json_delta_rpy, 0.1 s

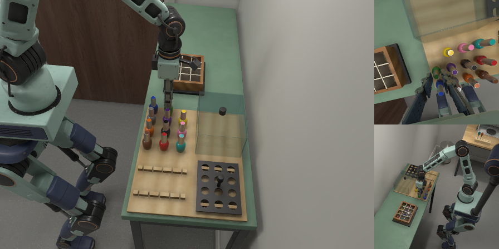R 434 77 81, 1 0 -100, 0 -100 0, 27. Camera 482 -634 779, 2 65 -76, 100 5 7

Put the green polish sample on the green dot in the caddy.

{"arm": {"grip": 0.00}}
